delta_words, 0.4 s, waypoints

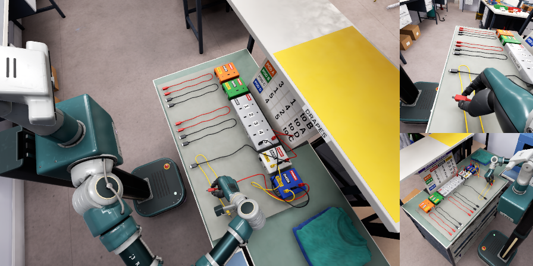R 15 813 81, -47 88 -5, -8 1 100, 2, tips 15 34 125, 16 57 127, 6 45 63, -10 42 56, -22 42 51. Base. Camera 1723, -5 92 38, 100 5 0

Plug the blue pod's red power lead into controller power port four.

R right 50 up 38 away 61 tipnear 2 cw 16 tipright 17 close 2t501517495i503482494m500500500r499501500l501499501 B500500500
